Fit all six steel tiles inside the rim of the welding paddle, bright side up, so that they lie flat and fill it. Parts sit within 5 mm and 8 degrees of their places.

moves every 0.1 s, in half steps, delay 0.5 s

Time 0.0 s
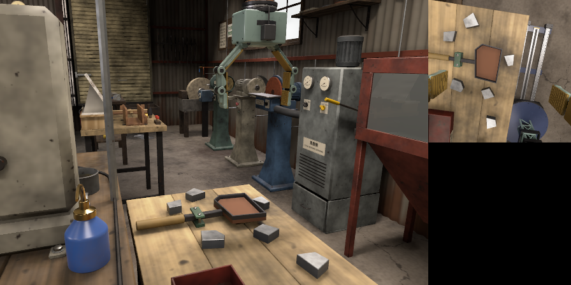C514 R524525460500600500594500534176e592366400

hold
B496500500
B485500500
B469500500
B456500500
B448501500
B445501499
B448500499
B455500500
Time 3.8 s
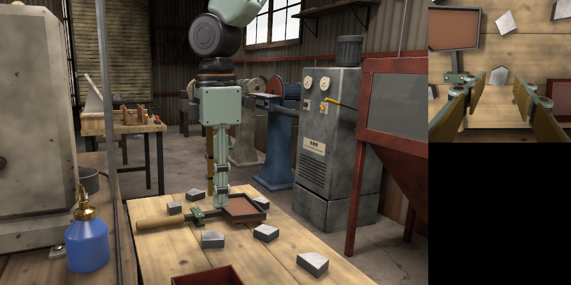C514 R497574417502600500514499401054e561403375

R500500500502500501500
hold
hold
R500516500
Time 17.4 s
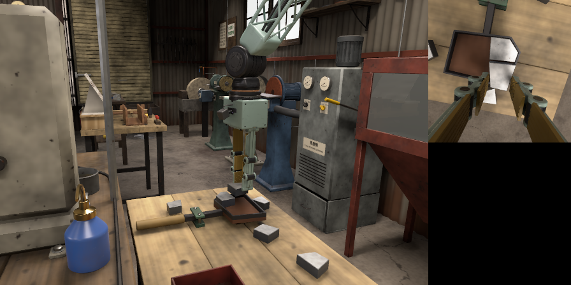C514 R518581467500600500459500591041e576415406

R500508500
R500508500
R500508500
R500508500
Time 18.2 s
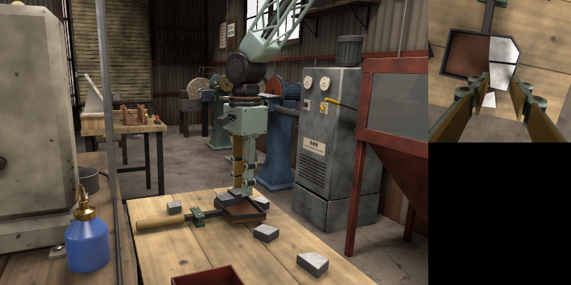C514 R518586467500600500459500591041e575418407

hold
R500500500500500500510
R500500500500500500507
hold
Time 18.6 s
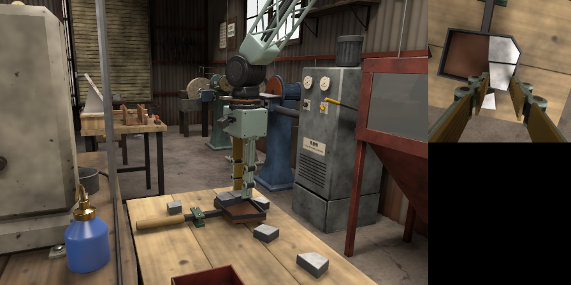C514 R518587468500600500459500591041e575418407

hold
R500488500
R500466500
R505452480500496500500
R514458443500488500500
R521474412500480500506
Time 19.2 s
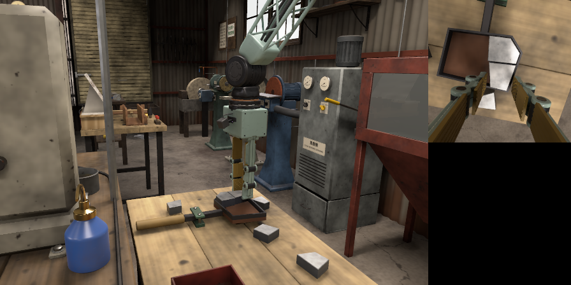C514 R518587468500600500459500591048e575418407

R526488399500476500500
R528498396498474499500
R528506393498474496500
R526510399498476496500
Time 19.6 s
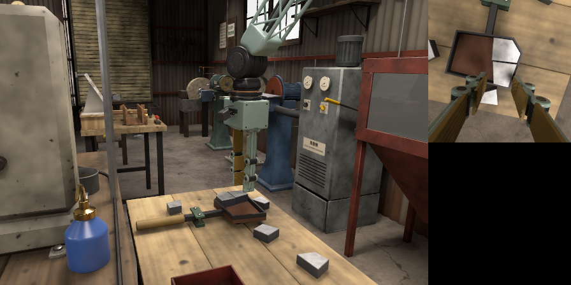C514 R519579462500600500456500590048e577411403

R522514410497478498500
R518518432497482498500
R512522453497488498500
R508518472497494498500
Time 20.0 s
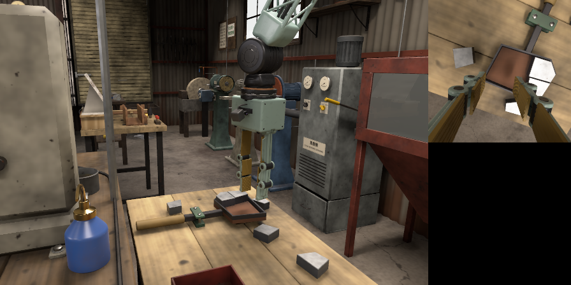C514 R524578440499600501440498580054e578399391

R503508488
hold
hold
hold
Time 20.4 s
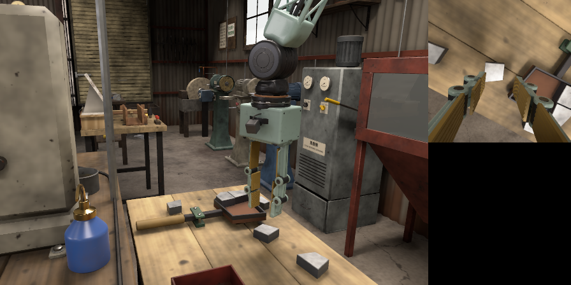C514 R528581426499600502431498572054e577396385

hold
R499518502
R499536502
R500544500
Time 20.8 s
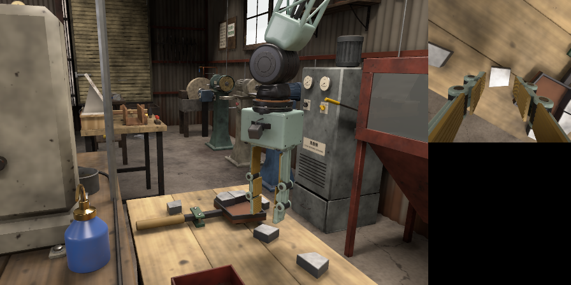C514 R529582424500600501430500571054e575396385

R500536500
R500526500
R500520500
hold
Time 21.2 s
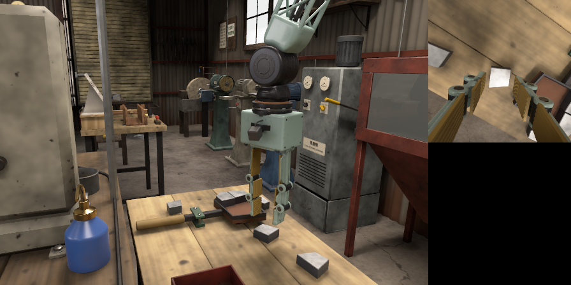C514 R529585424500600500430500571054e575397385

hold
hold
R500500500500498500478
hold
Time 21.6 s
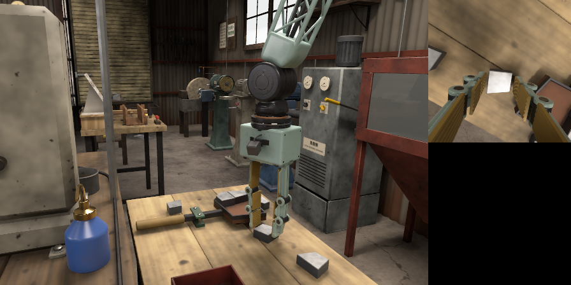C514 R529592424500600500430500571054e571404388

hold
hold
hold
hold
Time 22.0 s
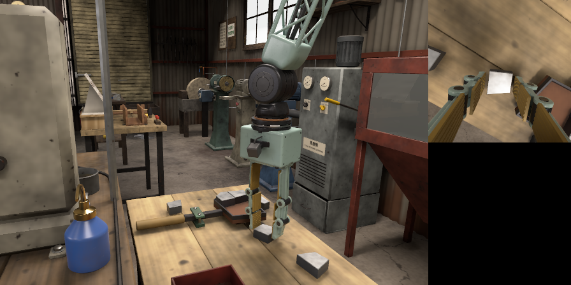C514 R529593424500600500430500571054e571404388

hold
hold
R499476502500504500500
R495450504500510500500
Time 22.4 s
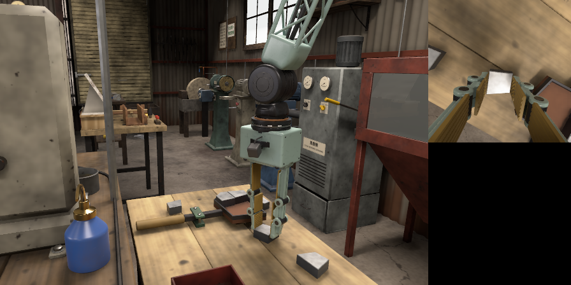C514 R529593424500600500429500570043e571404389

R489436514500532500500
R480442525500554500500
R476456532498568499500
R475468534500570500500
R474482535502570501500
R476486535502572501500
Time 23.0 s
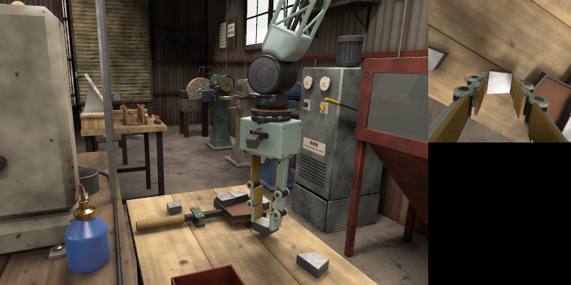C514 R528586424500600500433500575043e573401387

R476490535502572501500
R475492534502570501500
R475494534502570501500
R475496534503572502500
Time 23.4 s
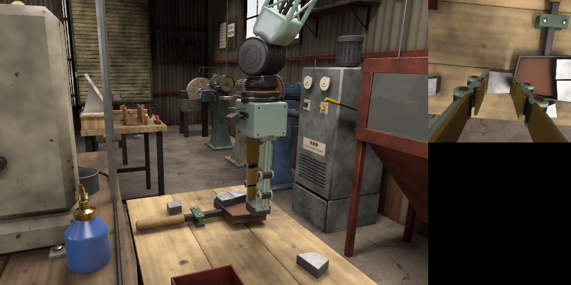C514 R522577432501600499484501599043e575398387

R475500534503572502500
R473502533502570501500
R477504530502564501500
R482506526502556501500
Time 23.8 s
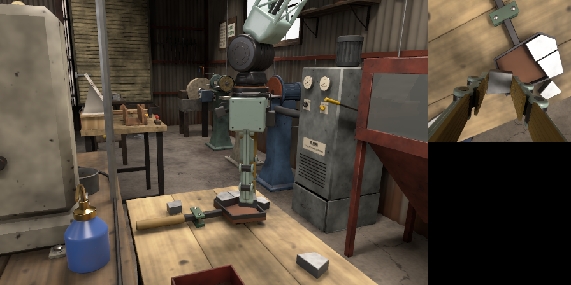C514 R517576439501600499536500593043e574402390

R486508519501542503500
R489508514501530503500
R493504507502516501500
hold
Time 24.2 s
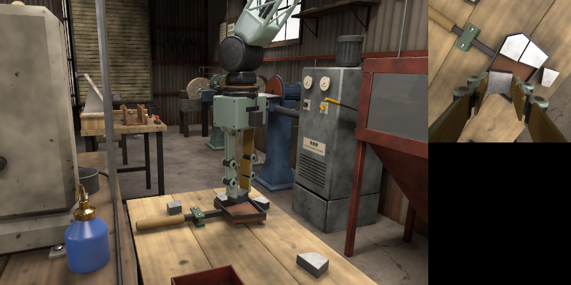C514 R512577446501600499578500563043e572407393

hold
hold
hold
R500502500
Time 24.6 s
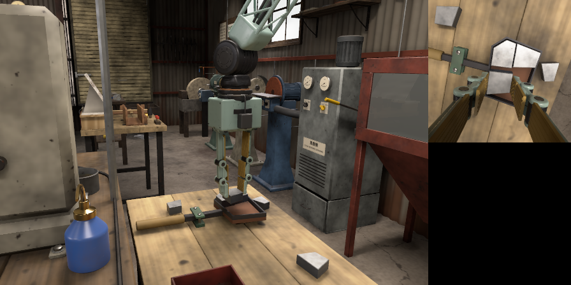C514 R509579450500600500590500543043e571410395

R500506500
R500510500
R500508500
R500508500
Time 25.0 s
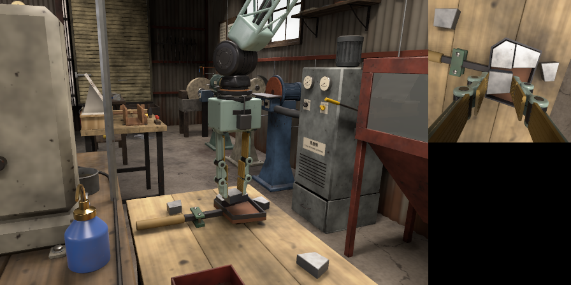C514 R509579450500600500590500543043e571410395

R500508500
R499508502
R499506502
R501506503
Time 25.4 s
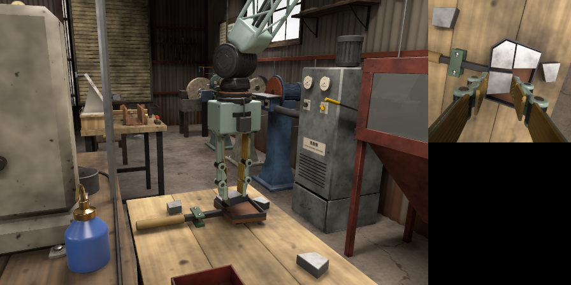C514 R509581450500600500590500543043e570411396

R502508501
R500508500
R498508499
R498508499
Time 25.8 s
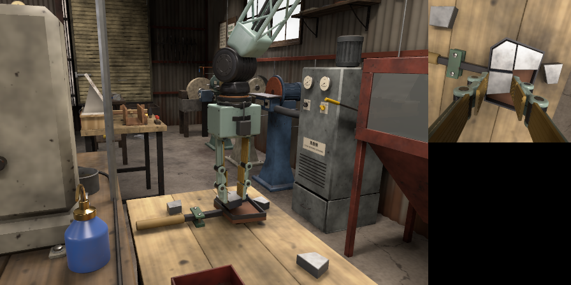C514 R509583450500600500590500543043e569412396

R500508500
hold
hold
hold
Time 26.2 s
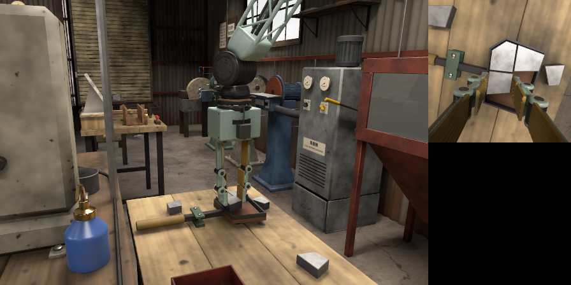C514 R509585450500600500590500543043e569414397

R500500500500500500510
R500500500500500500507
hold
hold
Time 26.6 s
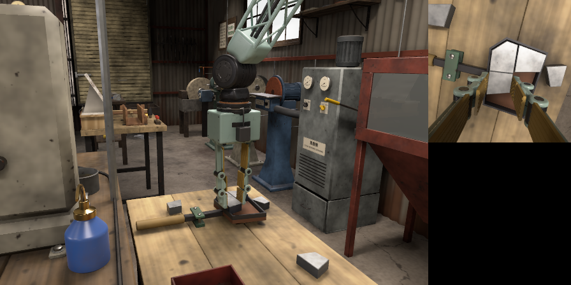C514 R509587450500600500590500543043e568415397

R502490497
R505472491
R518464474500498500500
R537470447500496500500
R551480428500494500503
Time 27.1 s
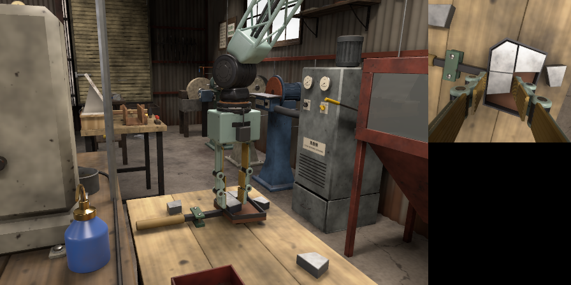C514 R509586450500600500590500543051e568415397

R559486419
R560492417498494499500
R561498415497494498500
R561500415498494496500
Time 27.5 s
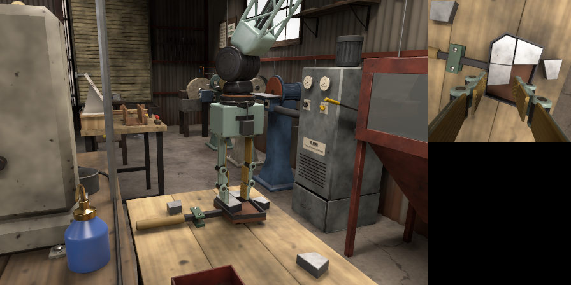C514 R512581446500600500590500544051e570410395

R561502415498494496500
R561504415497494498500
R560506417495494497500
R557508422496494495500
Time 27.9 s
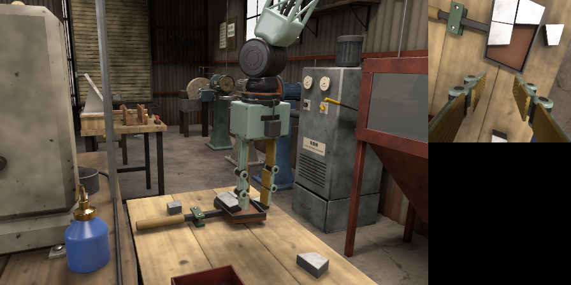C514 R525579427498600502588501548054e576395384

R547508430498496496500
R541510445497496498500
R528514461
R516512477
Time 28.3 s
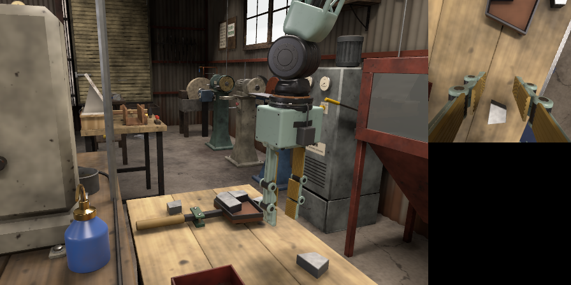C514 R537579411498600502586501551054e579390379

R506506490
hold
hold
hold
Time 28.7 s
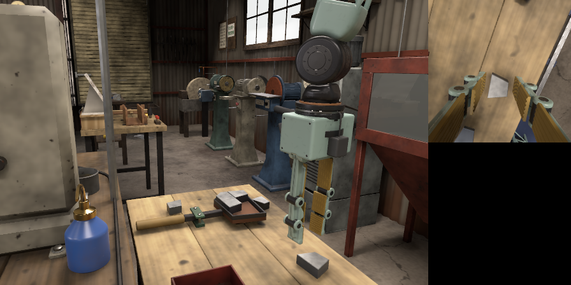C514 R547582397499600501584501554054e579386373

hold
R500516500
R500532500
R499540502
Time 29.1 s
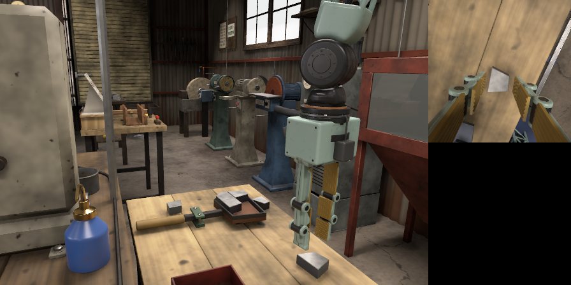C514 R548582395499600500584500554054e579386373

R500534500
R500526500
R500518500
hold
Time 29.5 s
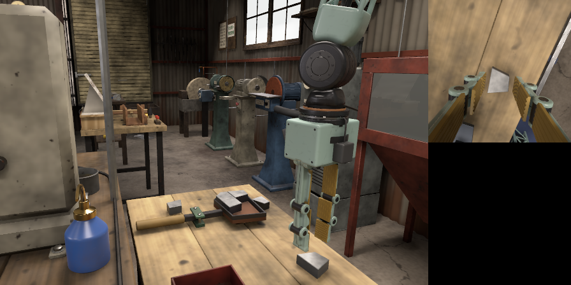C514 R548586395500600500584500554054e577389375

hold
hold
R500500500500500500478
hold
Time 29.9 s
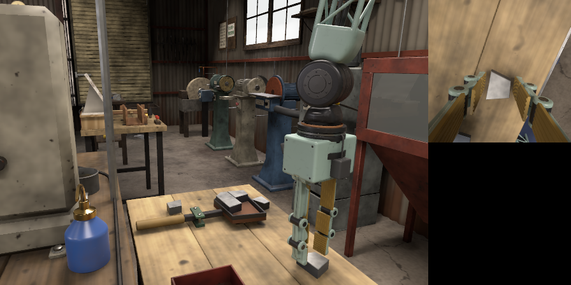C514 R547592396500600500584500554054e573393377

hold
hold
hold
hold
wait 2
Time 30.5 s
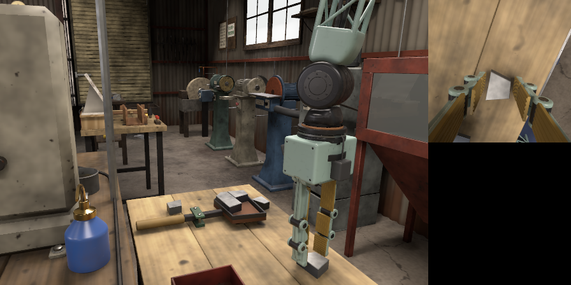C514 R548592396500600500584500554053e573393377

R498476503500496500500
R498454508500488500500
R491442523500466500500
R482450538500446500500
R476460546500434500500
R477472549500430500500
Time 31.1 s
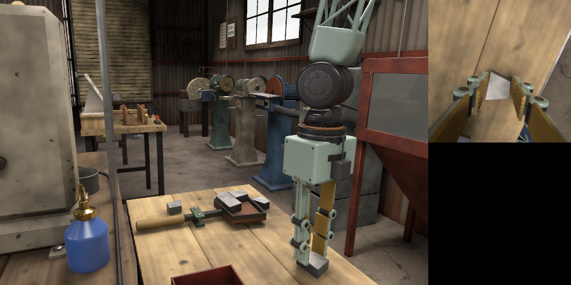C514 R548592396500600500584500554043e574392377

R477482549502430501500
R475484548502430501500
R475486548502428501500
R478490548502428501500
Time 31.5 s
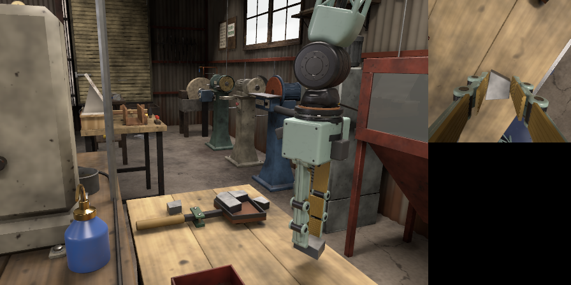C514 R545581401500600499564500576043e580386376

R478492548502430501500
R475490548502430504500
R475492548502430501500
R478494548502430501500
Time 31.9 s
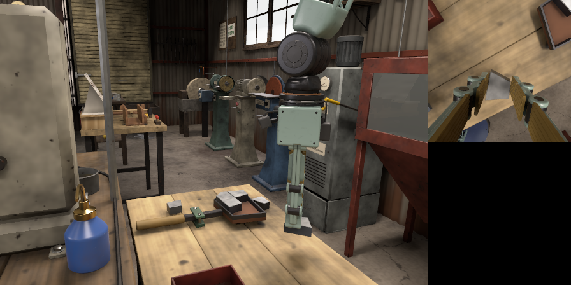C514 R540577412501600499517501598043e581388379

R478496548502430501500
R478496548502430501500
R475496548502428501500
R475498548502428501500
